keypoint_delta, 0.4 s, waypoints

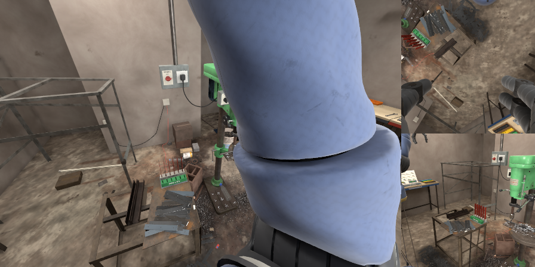R -557 48 310, -11 98 16, -51 8 -86, 113, tips 0 -72 177, 15 64 178, -15 64 178. Base. Head -45 32. Camera 1084, 0 53 85, 100 0 0

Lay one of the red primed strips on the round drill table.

R520561564428479507501496545t500514500i500480500m500480500 B500500500 E501500
